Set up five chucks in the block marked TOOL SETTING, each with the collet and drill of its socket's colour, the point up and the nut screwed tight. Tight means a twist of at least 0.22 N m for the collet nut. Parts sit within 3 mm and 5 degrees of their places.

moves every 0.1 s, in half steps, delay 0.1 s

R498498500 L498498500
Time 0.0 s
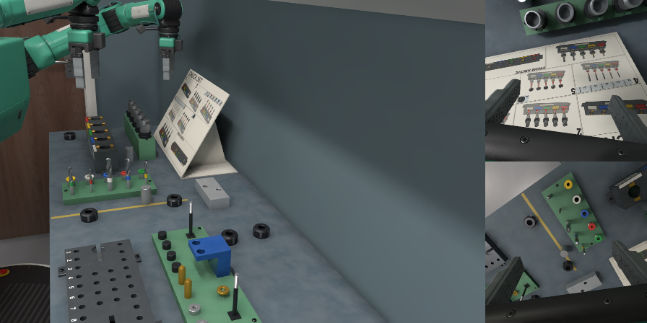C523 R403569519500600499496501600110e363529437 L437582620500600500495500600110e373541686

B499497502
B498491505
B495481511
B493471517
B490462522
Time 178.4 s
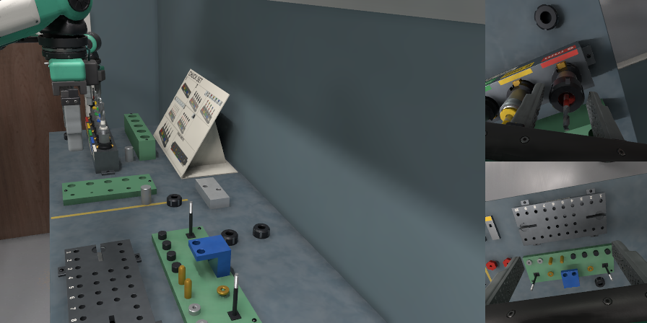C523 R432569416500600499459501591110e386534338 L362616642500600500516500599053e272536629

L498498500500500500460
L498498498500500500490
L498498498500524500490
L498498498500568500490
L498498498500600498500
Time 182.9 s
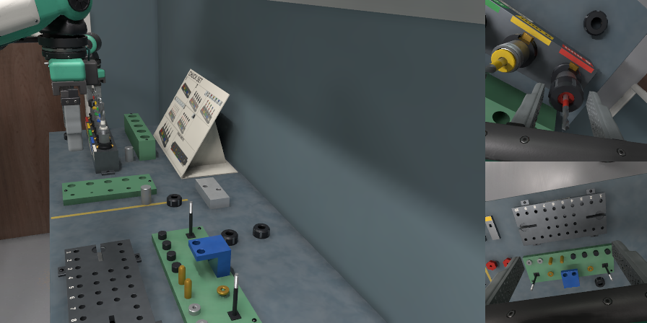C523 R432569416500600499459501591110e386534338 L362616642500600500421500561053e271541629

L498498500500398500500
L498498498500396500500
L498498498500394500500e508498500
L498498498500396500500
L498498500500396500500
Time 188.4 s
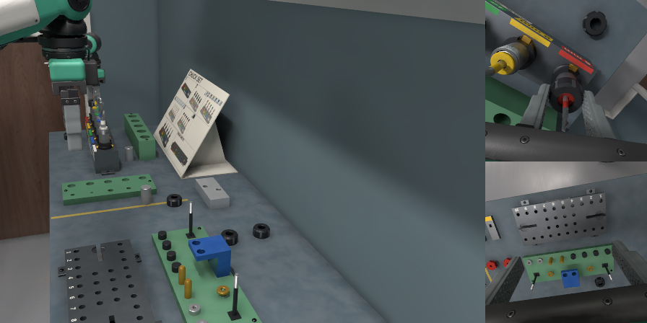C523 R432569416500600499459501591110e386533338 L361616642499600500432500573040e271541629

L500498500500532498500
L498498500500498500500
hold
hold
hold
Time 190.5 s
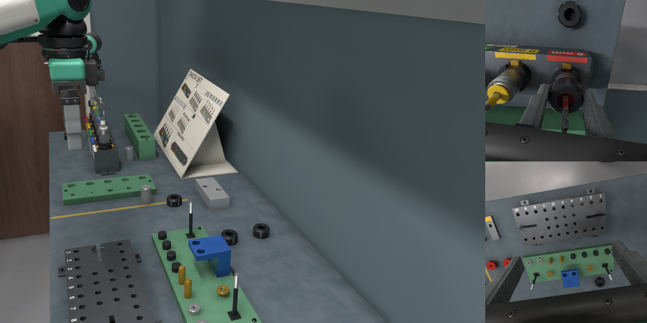C523 R432568416500600499459501591110e386533338 L361616642499600500471500596041e271542629

hold
L498498500
hold
L498498500500492498500
L498498500500454500500e506496500
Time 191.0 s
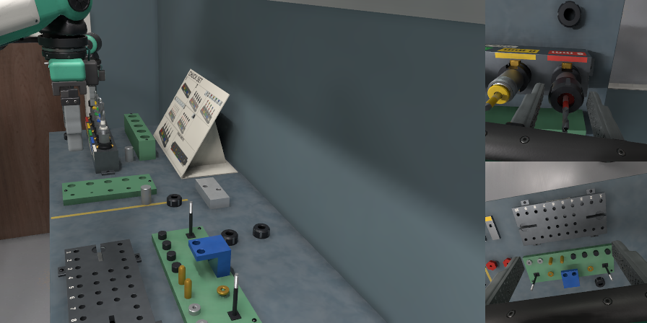C523 R432569416500600499459501591110e386533338 L361616642499600500471500596053e271542629

L496498498500414500500
L498498498500394500500e508496500
L498498500500390500500
L500496500500388500500
L498500498500396500500e508498500
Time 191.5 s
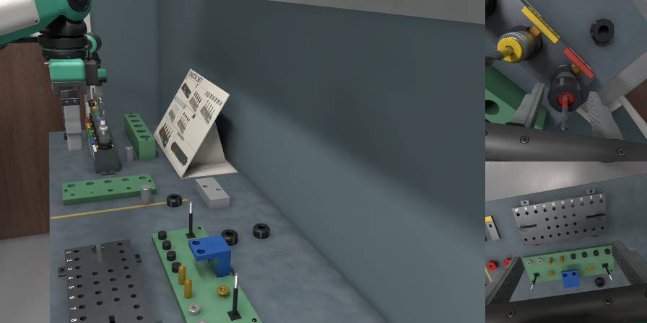C523 R432569416500600499459501591110e386533338 L361616642499600500410500544053e271541629

L498500498500434500500
L498498498500474500500
hold
hold
L498498500500502500460
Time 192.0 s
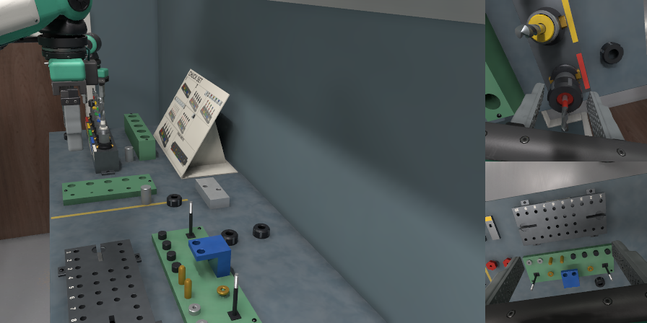C523 R432569416500600499459501591110e386533338 L361616642499600500400499505053e271541629

L498498500500502500460
L498498498500500500460
L496498498500500500490
L496498498500502500490
L496498498500512500490
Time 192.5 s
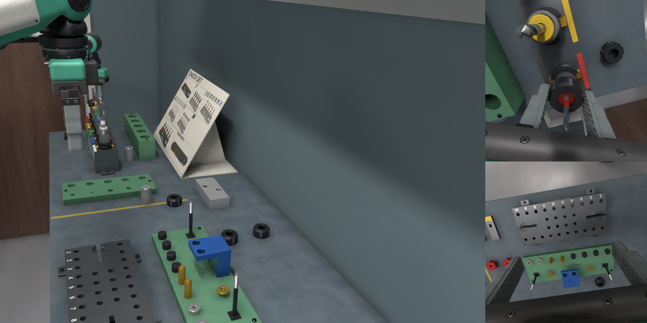C523 R432569416500600499459501591110e386533338 L361616642499600500400499506041e271541629

L496498500500522500500
L496498500500528500500
L498498498500494500500
hold
hold
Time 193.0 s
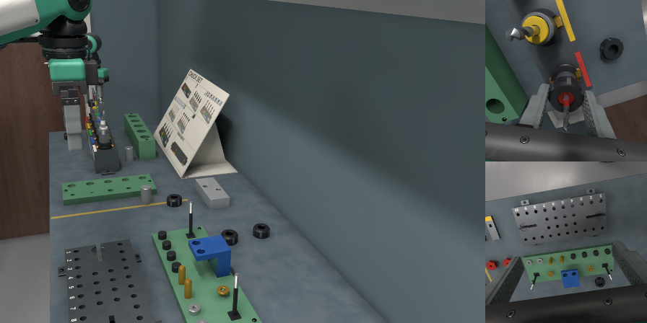C523 R432569416500600499459501591110e386533338 L361616642499600500401499511042e271541629

hold
hold
L496498498500510500500
L496498498500520500500
L496498500500528500500
L498498498500530500500
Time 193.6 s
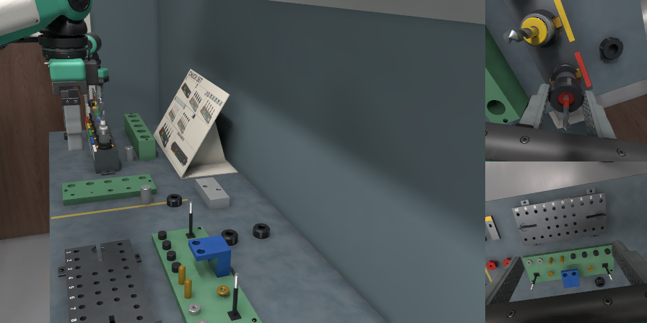C523 R432569416500600499459501591110e386533338 L361616642500600500401500517041e271542629

L498498498500530500500
L498498500500530500500
L498498500500522500500
L498498500500514500500
L496498498500510500500
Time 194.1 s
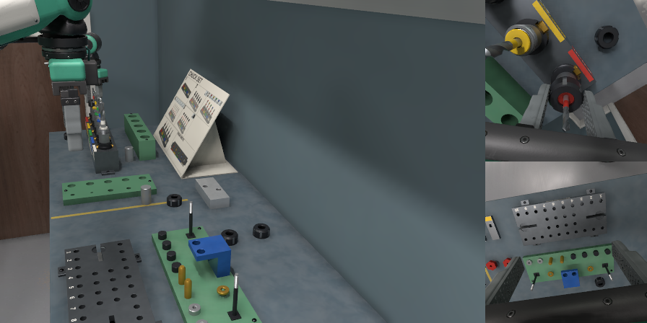C523 R432569416500600499459501591110e386533338 L362616642499600499409500541040e271542629

L496498498500512500500
L496498498500514500500
L498498500500496500500
hold
hold
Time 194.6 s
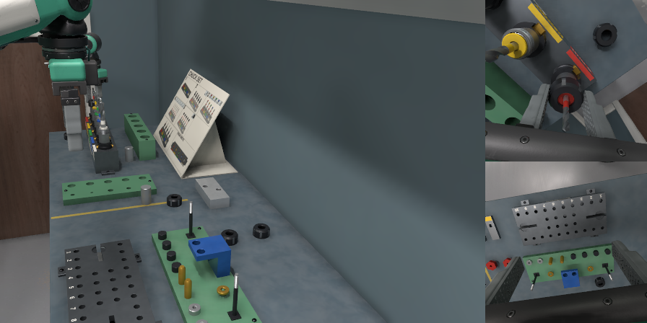C523 R432569416500600499459501591110e386533338 L361616642499600499410500544041e271542629

hold
hold
L498498500500500500520
hold
hold
L498498498
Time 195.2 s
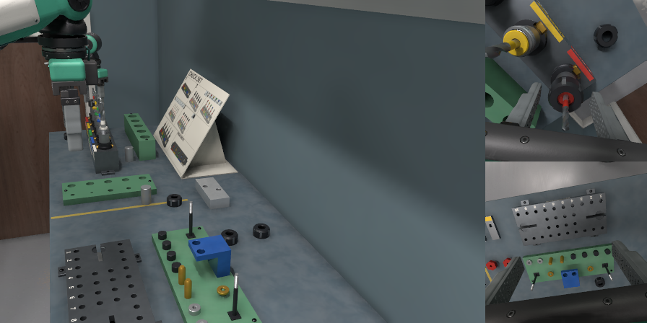C523 R432569416500600499459501591110e386533338 L361616642499600499410500543060e271542629

L498496498
hold
L498490498
L498478498
L498456500500502500500
L498432500500504500500
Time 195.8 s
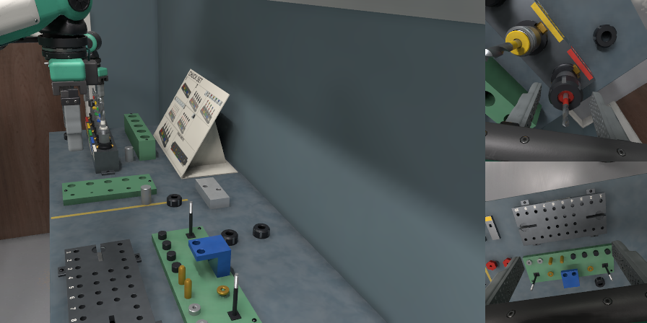C523 R432569416500600499459501591110e386533338 L361614642499600499409500543060e271542629

L494422496502506500500
L490426494502508500500
L478456490500508500500
L462498484500508500500
L446536480500506500500
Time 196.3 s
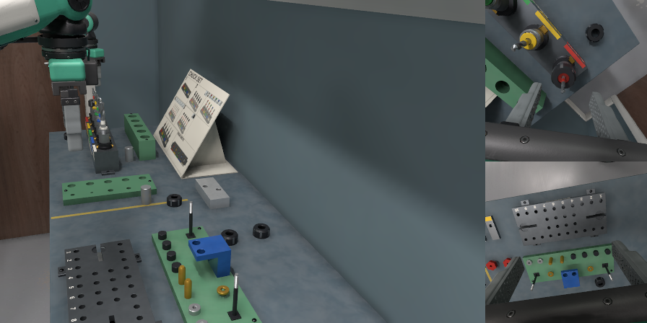C523 R432569416500600499459501591110e386533338 L360598641500600500412500548060e267539629

L434560476500506500500
L432574474500508500500
L434580472500508500500
L446586476500508500500
L464592484500506500500e484512494
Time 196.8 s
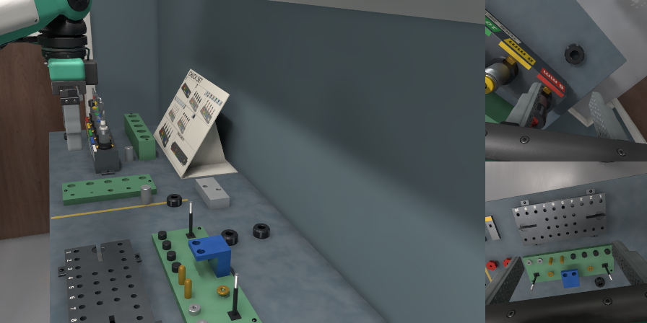C523 R432568416500600499459501591110e386533338 L342616634500600500416500554060e250547627

L482588492500506500500e504506500
L494572498500508498500e516506504
L498554498e516506504
L498534498e512504504
L498516498e510502500
